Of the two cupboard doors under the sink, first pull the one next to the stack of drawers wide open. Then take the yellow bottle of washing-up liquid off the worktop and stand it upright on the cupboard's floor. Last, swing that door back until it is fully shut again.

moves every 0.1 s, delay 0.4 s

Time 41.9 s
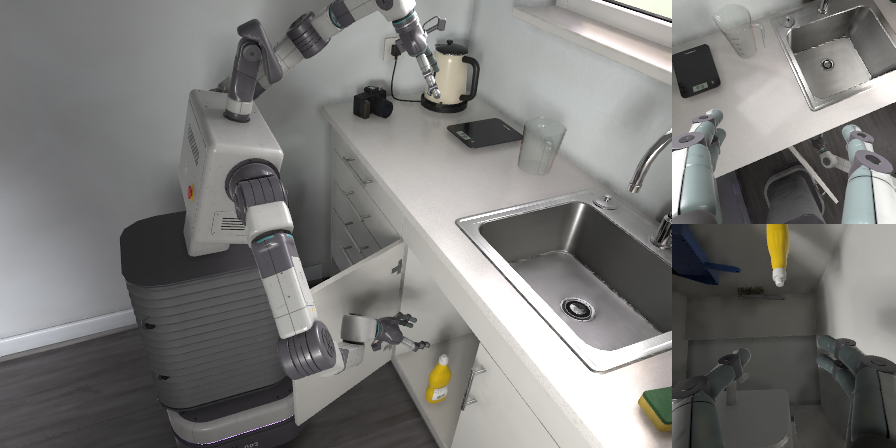C537 R566799510583546531464501593074t500454645i512545647m488545646e486712425 L563618560551586498492502400126t500575645i512426647m488426647e480611626

R499498500e496490514 L499478501e495480492
Re497489515 L499480501e495481493
R500497500500500500500e497489516 L499480502e495480494
Re498489517 L499483502e496482495
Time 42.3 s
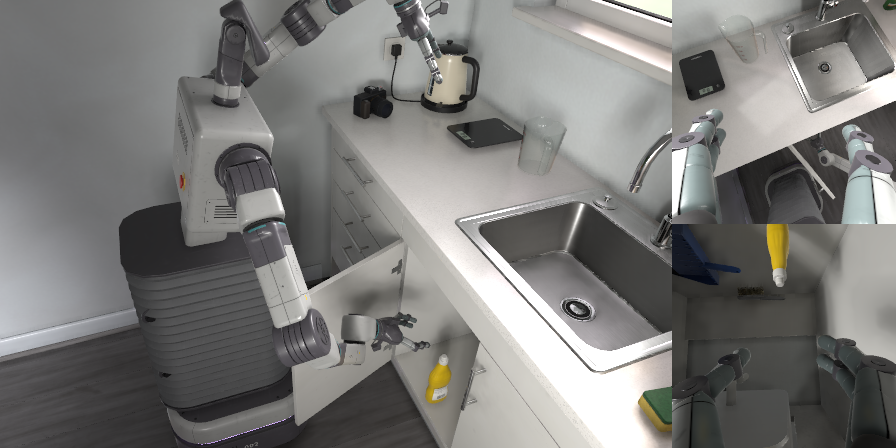C537 R566799510583546531464501593074t500454645i512545647m488545646e483708430 L563609560551586498492502400126t500575645i512426647m488426647e477601623

Re499490515 L499485501e497484495
Re500491513 L500487501e498487494
R499498500e500493510 L500489501e499491495
Re500495508 L499490501500500500500e499493495
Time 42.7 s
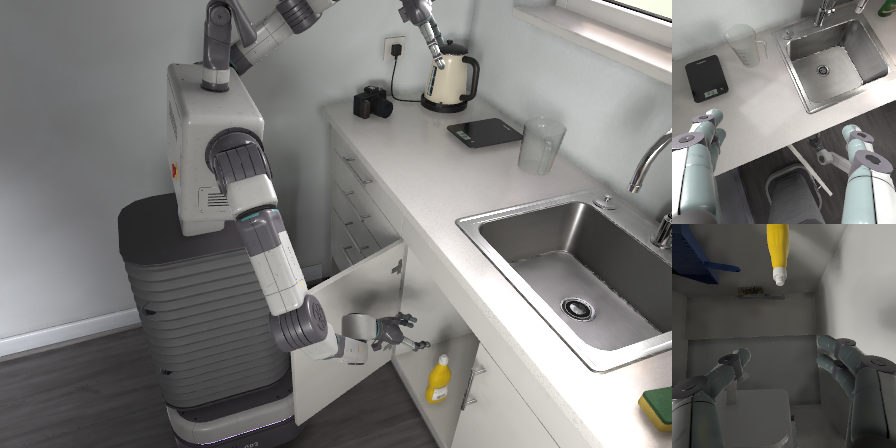C537 R566799510583546532464501593074t500454645i512545647m488545646e482704437 L563601560551586498492502400126t500575645i512426647m488426647e474593621

L498493501e500495496
L498495501e500497497
hold
L498498501
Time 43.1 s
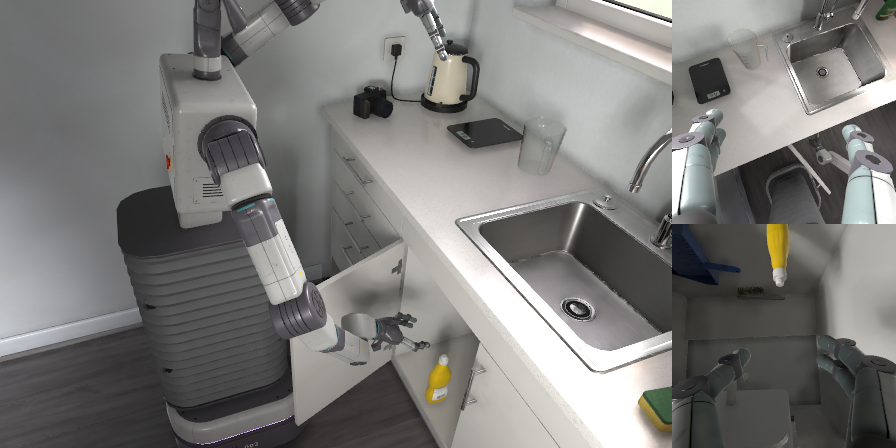C537 R566799510583546532464501593074t500454645i512545647m488545646e482700441 L564597560551586498492502400126t500575645i512426647m488426647e473588620

hold
hold
hold
R497481501500500501500t500503500i500498500m500497500
